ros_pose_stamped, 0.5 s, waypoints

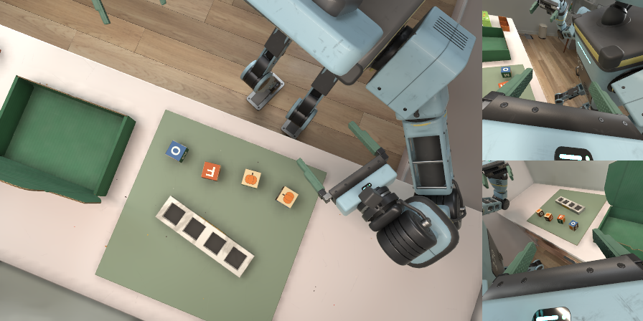R 344 -264 1123, 43 77 -47, 87 -49 -1, 110. L 312 213 1139, -25 -92 -31, -97 24 6, 110. Base. Camera 496 155 1839, -8 -7 -99, -65 76 0
right_pose: {position: {x: 0.3444, y: -0.2639, z: 1.1231}, orientation: {x: -0.741, y: -0.429, z: -0.443, w: 0.265}}
right_gripper: {position: 0.1100}
left_pose: {position: {x: 0.3116, y: 0.2133, z: 1.1393}, orientation: {x: 0.513, y: -0.627, z: 0.339, w: 0.477}}
left_gripper: {position: 0.1100}
base: {forward: 0.0000, left: 0.0000, turn_left: 0.000}

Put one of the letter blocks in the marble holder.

right_pose: {position: {x: 0.3730, y: -0.2513, z: 1.1038}, orientation: {x: -0.715, y: -0.471, z: -0.453, w: 0.247}}
right_gripper: {position: 0.0660}
left_pose: {position: {x: 0.3121, y: 0.2132, z: 1.1392}, orientation: {x: 0.513, y: -0.627, z: 0.339, w: 0.478}}
base: {forward: 0.0001, left: 0.0000, turn_left: 0.000}
